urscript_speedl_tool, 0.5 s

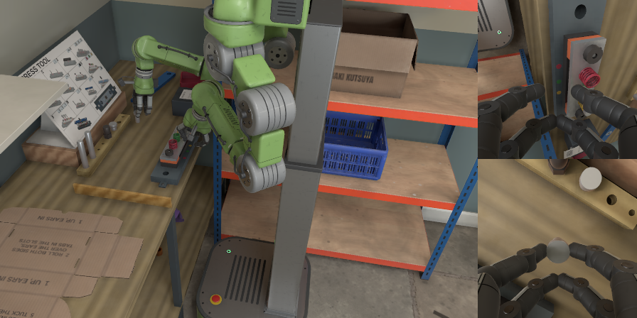R -340 871 1391, -15 99 -5, -37 -1 93, 19, tips 18 -16 146, 18 19 147, -18 6 146, -18 -5 146. L -128 836 1186, -23 88 42, -92 -34 21, 26, tips 18 21 147, 18 -21 147, -18 -6 146, -18 5 146. Base. Camera 985, 2 62 79, 100 -3 0

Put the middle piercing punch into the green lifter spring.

speedl(in_tool([-0.109, -0.186, -0.099, 0.00, 0.01, -0.09]), a=5) # right
rq_move(246) # right
set_thumb([0.000, 0.000, 0.000]) # right
set_index([0.000, 0.000, 0.000]) # right
set_middle([0.000, 0.000, 0.000]) # right
set_ring([0.000, 0.000, 0.000]) # right
speedl(in_tool([0.000, -0.001, 0.000, 0.00, 0.00, 0.00]), a=5) # left
rq_move(202) # left
set_thumb([0.000, 0.000, 0.000]) # left
set_index([0.000, 0.000, 0.000]) # left
set_middle([0.000, 0.000, 0.000]) # left
set_ring([0.000, 0.000, 0.000]) # left
set_base([0.000, 0.000, 0.000])
